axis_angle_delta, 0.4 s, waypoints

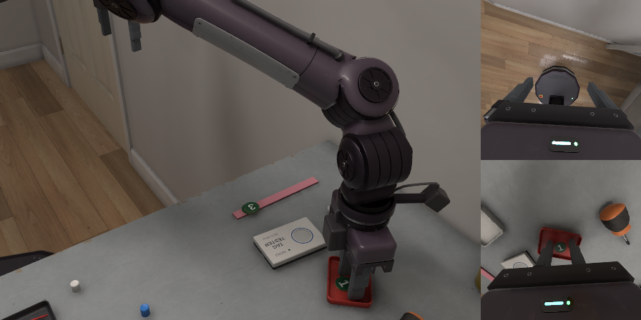R 313 -751 16, 0 0 -100, -57 -82 0, 31. L 443 -4 98, 0 0 -100, 0 -100 0, 110. Camera -122 -988 575, 55 58 -60, 72 -69 0

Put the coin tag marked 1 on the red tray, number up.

right position: 0.0 0.9 1.8; rotation: 0.21 0.23 -0.95 1.3; gripper: 3.1
left position: 0.0 0.0 0.0; rotation: -0.70 -0.70 0.12 0.1
